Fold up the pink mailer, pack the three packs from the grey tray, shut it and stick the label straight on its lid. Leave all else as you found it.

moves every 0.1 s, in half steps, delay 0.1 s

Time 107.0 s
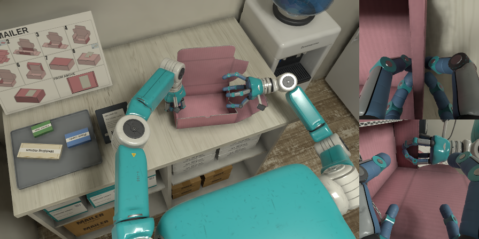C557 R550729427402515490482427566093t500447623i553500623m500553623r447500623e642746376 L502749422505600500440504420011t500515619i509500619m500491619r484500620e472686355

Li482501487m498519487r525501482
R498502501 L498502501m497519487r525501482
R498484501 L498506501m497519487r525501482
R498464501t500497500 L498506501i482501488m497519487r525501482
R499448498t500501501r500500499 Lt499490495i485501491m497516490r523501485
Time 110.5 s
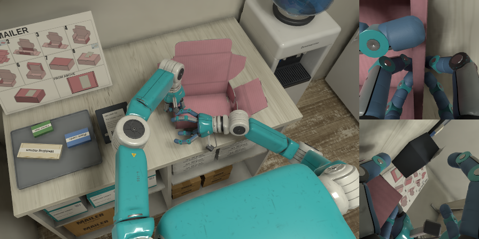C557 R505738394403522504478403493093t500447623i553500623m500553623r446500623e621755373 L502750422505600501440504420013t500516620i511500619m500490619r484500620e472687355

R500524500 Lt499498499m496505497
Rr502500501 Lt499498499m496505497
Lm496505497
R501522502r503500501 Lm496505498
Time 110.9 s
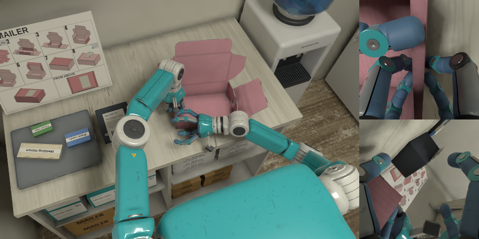C557 R505739394402521504478403492093t500447623i553500623m500553623r446500623e621756373 L502750422505600501440504420013t500516620i511500619m500490619r484500619e472687355

Lm496505498
Lm496505498
Rr503500501 Lt499498499i497500499m496506497r514500492
Rr504500501 Lt499491496i487500493m496515491r521500486
Lt499488493i482500488m496520486r526500481
L501506497t499488493i482500488m496520486
L499508498t499489494m496520486
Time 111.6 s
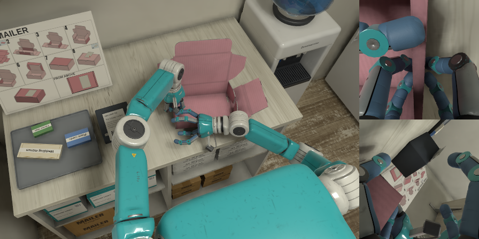C557 R505739394402521505478403491093t500447623i553500623m500553623r446500623e622756373 L502750422505600501440504420011t500515619i510500619m500490619r484500619e472687355

Rr504500501 L499512498t499489494m496520486
L499514498t499489494m496520486
Rr505500501 Lt499489494m496520486
L499514498498502501500t499489494m496520486r525500482
Lt499489494m496520486r525500483
Lt499490494m496520486
Rr506500501 Lt499490494m496520486
Lt499490494m496520486
Lt499491495i484500490m498519488r523500485
L499510498t500496498i492500496m498509495r511500494
Rr506500501 L499502498t500501500i501500500m500499500r500500501
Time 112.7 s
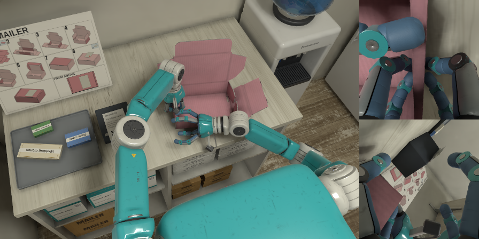C557 R505739394402521505478403491093t500447623i553500623m500553623r446500623e622755373 L502750422505600501440504420012t500515619i510500619m500490619r484500619e472687355

R500522500 L499500498t500502500i502500500m500498500r498500500
Rr506500501 Lt500503500i503500500m500497500r497500500
Lt500503500i504500500m500496500r496500500
L500500500t500510502i514500502m500486502r490500502
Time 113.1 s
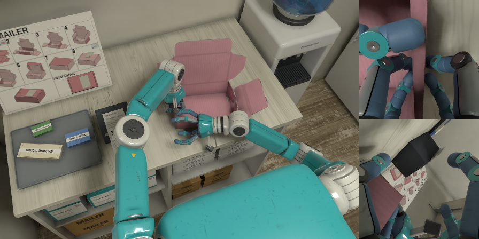C557 R505739394402521505478403491093t500447623i553500623m500553623r446500623e622756373 L502750422505600500440503420018t500518619i513500619m500487619r481500620e472687355

Lt500512503i519500503m500481503r489500503
Lt500509503i515500503m500485503
R500522500r507500501 Li508500502m500492502
hold
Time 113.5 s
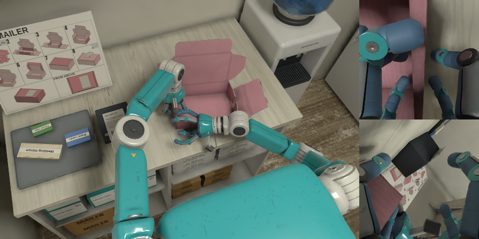C557 R505739394402521505478403491093t500447623i553500623m500553623r447500623e622756373 L502750422505600500440503420046t500530623i530500623m500470623r471500623e472687355

Lt500501501
Lt500501500r499500500
Rr506500500
hold
L500496500t500502500i502500500m500498500r497500500
L501474502t500510500i511500500m500490500r489500500e504482500
L500440506t500518500i519500500m500481500r481500500e510462498
L501420508t500520500i520500500m500480500r480500500
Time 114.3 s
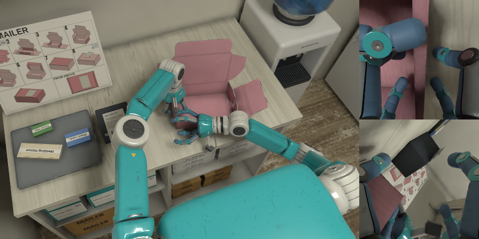C557 R505739394402521504478403491093t500447623i553500623m500553623r447500623e622756373 L502746422505600501439504420058t500536623i536500623m500465623r465500623e473683355

L500418506
L507434506503496480500
L512456504506492453500t500502500r497500500
L514472503508490437500
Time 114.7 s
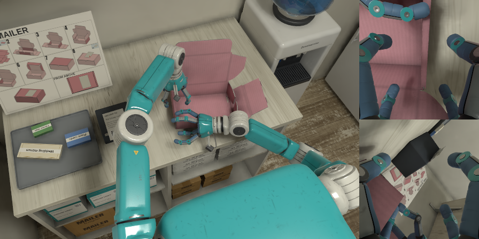C557 R505739394402521504479403491093t500447623i553500623m500553623r447500623e621756373 L504731424516599503442511419091t500553623i552500623m500448623r448500623e468678354

L518474504509490433500
L518476504509490433500
L514480503510488434500e427552476
L507494502510482434500e427568470
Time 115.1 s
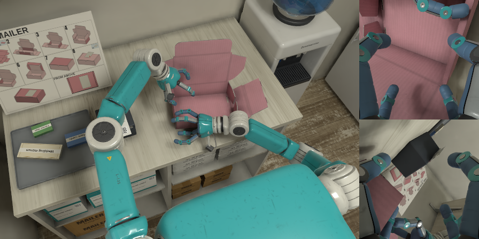C557 R505739394402521504478403491093t500447623i553500623m500553623r447500623e622755373 L509726424560579512462542417092t500553623i553500623m500447623r447500623e451687349

L500512500510478436500
L497524499507482457500
L498528501502492482500
R502518499 L503528503
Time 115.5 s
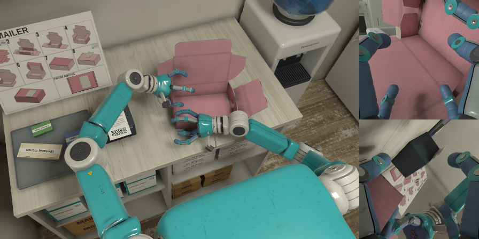C557 R505739394402521505478403491093t500447623i553500623m500553623r447500623e622755373 L510728425582551526492556417092t500553623i553500623m500447623r447500623e441702343

R500510500 L503530501500500500500
R502508499 L502522499
Rr505500501 Lr496500500
Lr493500500
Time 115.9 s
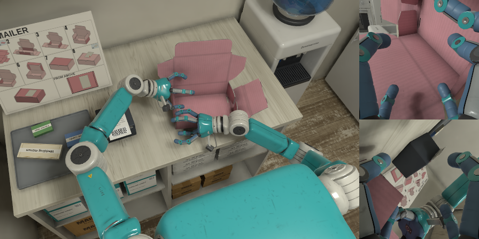C557 R505738394403523504477403493093t500447623i553500623m500553623r447500623e621755373 L510731425582550527492557418092t500553623i553500623m500447623r453500623e441703343

Lr491500500
Lr489500500
Lr488500500
Lr487500500
Lr486500499
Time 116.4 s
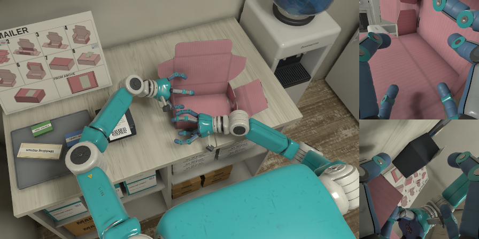C557 R505738394403523504477403493093t500447623i553500623m500553623r447500623e621755373 L510731425582550527492557418092t500553623i553500623m500447623r453500623e441703343

Lr486500499
Lr485500499
L502516499493500498500r484500498
L504518500491498499500r483500498
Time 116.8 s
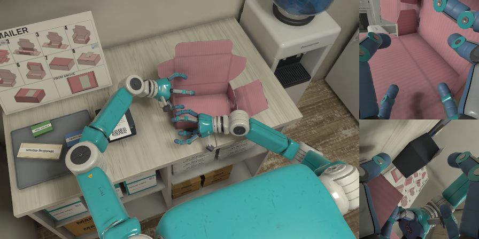C557 R505738394403523504477403493093t500447623i553500623m500553623r448500623e621755373 L510731425582550527492557418092t500553623i553500623m500447623r452500624e441703343

R500494500 L503520501489498498500r483500498
R504470499494502496500 L503522501489498498500r482500497
R534454504482496503500r504500500e518490513 L504524500r481500497
R572452516463488510500r498500500e557482511 L504524499493500498500r479500497e506504504
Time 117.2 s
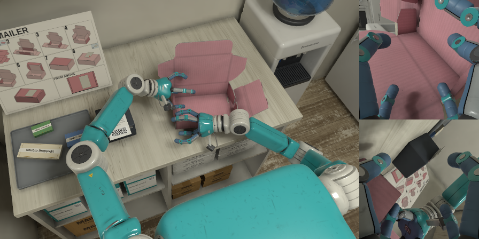C557 R506734393403524503476403496093t500447623i553500623m500553623r451500624e622754375 L510731426581551527494554416092t500553623i553500623m500447623r452500624e442703343

R594458533448488509500r496500499 Lr478500496e505504502
R596460550442494505500 L504522499r477500496
R592466562439500502500 Lr476500496
R588468569437504498500 Lr476500496
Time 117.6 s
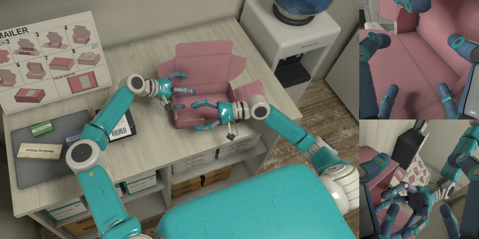C557 R526725402402518490480408533093t500447623i553500623m500553623r448500623e637748376 L510731426581552528494554416092t500553623i553500623m500447623r452500624e442701344

R582478576448506498500r499500500 Lr475500495
R576492578465508498500 Lr474500495
R573502580478508498500
R569506581482506498500 Lr473500494
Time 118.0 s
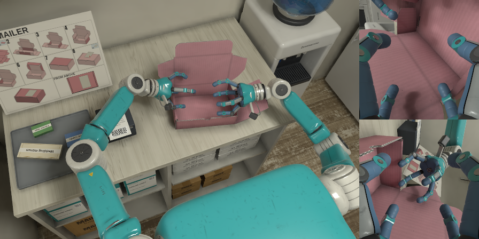C557 R544722418402516489481424562093t500447623i553500623m500553623r447500623e644744377 L511731426581552528494554416092t500553623i553500623m500447623r451500624e442701344

R548518559489504500500 Lr473500494
R521530526496502500500 Lr473500494
R503534507 Lr472500493
R497530503
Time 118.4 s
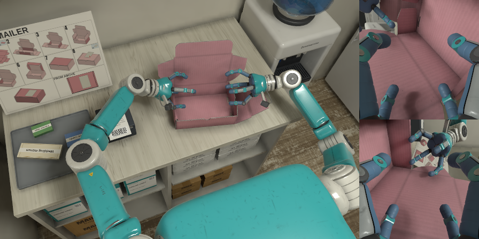C557 R553726427402515490482429568093t500447623i553500623m500553623r447500623e644744377 L511731426581552528494554416092t500553623i553500623m500447623r450500624e442701344

R494522500 Lr472500493
R489516500 Lr472500493
R490514502501500497500r496500500 Lr472500493
Rr494500499
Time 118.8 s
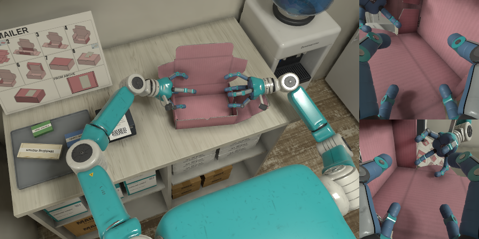C557 R551729427402515490482428567090t500449624i553500623m500553623r452500624e643745376 L511731425581551527494554416092t500553623i553500623m500447623r448500623e442701344

Rt500496499r492500499
R499510503498500501500r491500499
Rt500495499r489500499
R497490503r489500499 L498524501
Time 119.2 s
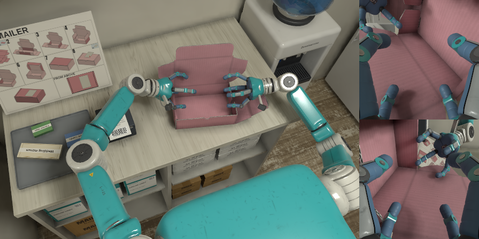C557 R551729427402516490482428567091t500449623i553500623m500553623r452500624e644745376 L511731425581551527494554416092t500553623i553500623m500447623r448500623e442701344

R497462503t500495500r488500499 L498522501
R513434501499502496500t500498500r493500499 Lr472500492
R533424496498502490500t500501500r502500500
R551440498500500472500t500502500r505500500 L498522501
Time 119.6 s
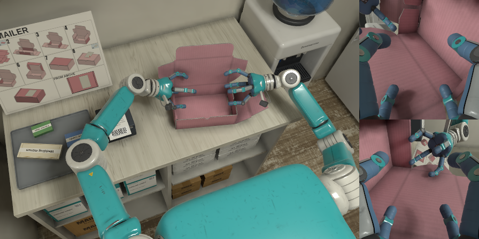C557 R553720427402518491481429568095t500445623i553500623m500553623r442500623e647738380 L511731425581551527494554416092t500553623i553500623m500447623r447500623e442701344

R560466507503498452500
R564480512503496441500
R567486513503496439500t500501500 L496522501r474500493
R574506515502498454500
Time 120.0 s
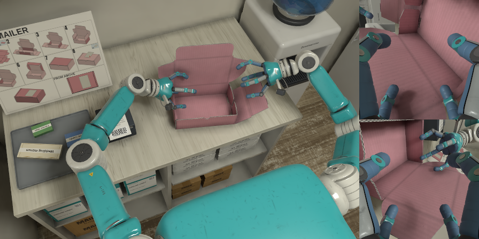C557 R567713428415552491456439566093t500446623i553500623m500553623r446500623e656718386 L511731425581551527494554416092t500553623i553500623m500447623r446500623e442701344

R583534516502500478500
R592558517500500496500
R594568518498500505500
R585576517498500507500 Lr475500493
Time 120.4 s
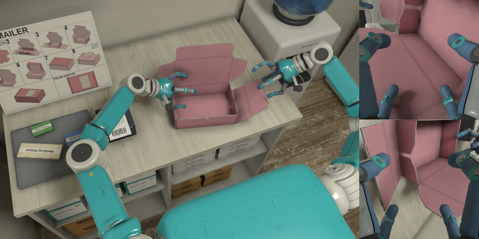C557 R586722431423563491447445565093t500447623i553500623m500553623r447500623e665718379 L511731425581551527494553416092t500553623i553500623m500447623r446500623e442701344

R571578514500500506500
R548582510
R524586506 Lr476500494
R490562502501500491500
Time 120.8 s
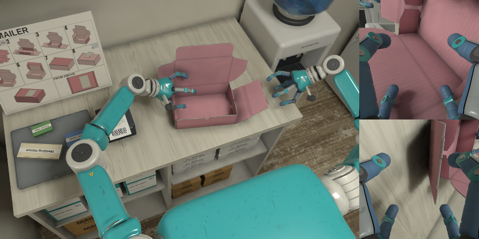C557 R600739433421560491450443565093t500447623i553500623m500553623r447500623e668726372 L511731425581551527494553416092t500553623i553500623m500447623r446500623e442701344

R454526496501500480500
R437496496500500494500e484496521
R437482496497500520500 Lr477500494
R440474495495500532500
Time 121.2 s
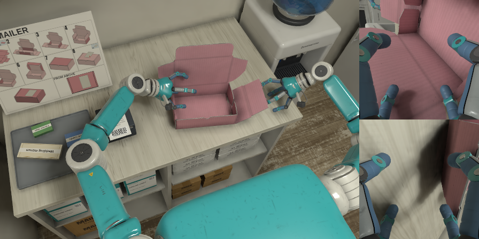C557 R590744433423563491447445565093t500447623i553500623m500553623r447500623e664727375 L511731425581551527494554416092t500553623i553500623m500447623r446500624e442701344

R440470495496500529500 Lr477500494
R441468497498500518500
R441466497
R438468495
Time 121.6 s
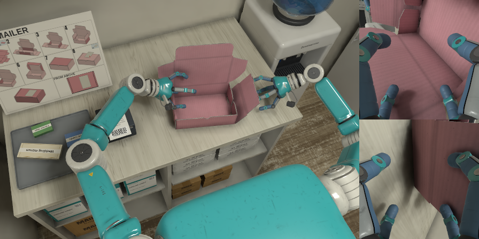C557 R577737431413549490457438566093t500447623i553500623m500553623r447500623e659731377 L511731425581551527494554416092t500553623i553500623m500447623r446500623e442701344

R437474496501500497500 Lr478500494
R440482495501500491500
R447490496502500482500
R452500497503500473500
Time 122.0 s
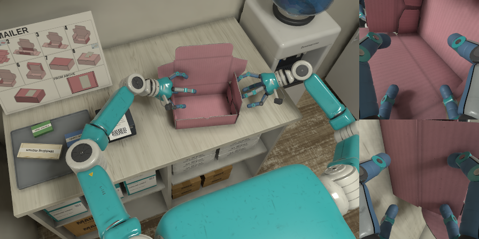C557 R564733429416553490454440566093t500447623i553500623m500553623r447500623e653728384 L511731425581552527494553416092t500553623i553500623m500447623r447500623e442701344

R456506497504500464500
R463514497505500457500 Lr478500495
R470524499505500456500
R483534500503500467500
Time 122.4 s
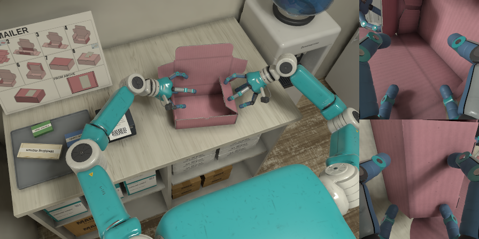C557 R556735428433574492440452564092t500447623i553500623m500552623r447500623e645720392 L511731425581552527494554416092t500553623i553500623m500447623r447500623e442701344

R496542501502500482500 Lr479500495
R505534502
R505516502
R501504502499500498500
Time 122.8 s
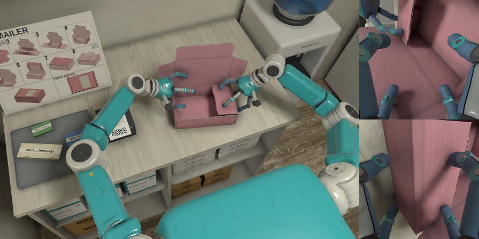C557 R555742428442581494435459563094t500447623i554500623m500554623r447500623e643721392 L511731425581551527494554416092t500553623i553500623m500447623r447500623e442701344

hold
Ri498500500
Rt500501500i497500500m500497500r502500500
R492502501500500496500t500505500i494500500m500494500r506500500
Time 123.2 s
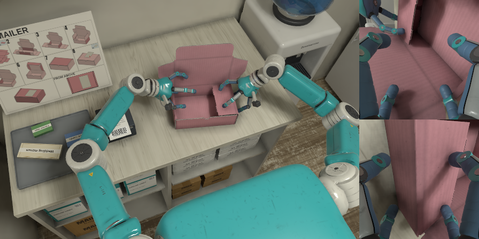C557 R555742428443582494434459563094t500447623i554500623m500554623r447500623e643721393 L511731425581551527494554416092t500553623i553500623m500447623r447500623e442701344

R483502500500502489500
R482502498501502485500i494500500m500494500r506500500 Lr479500495
R487502499501500485500i494500500m500494500r506500500
R494502500503498484500t500496500i494500500m500494500r501500500
